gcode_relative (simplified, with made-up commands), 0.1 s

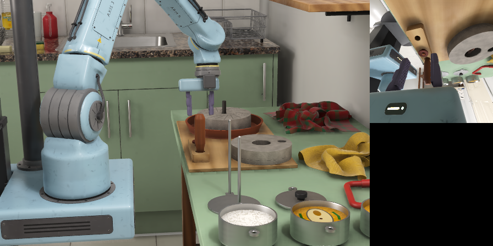R 391 282 892, 0 -21 -98, 100 -1 0, 46. Camera 194 -1308 1285, 8 96 -26, 100 -9 -2

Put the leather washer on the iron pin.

G91 G1 X-5.0 Y-11.8 Z-5.8 A0.7 B-0.2 C0.0 S45.7
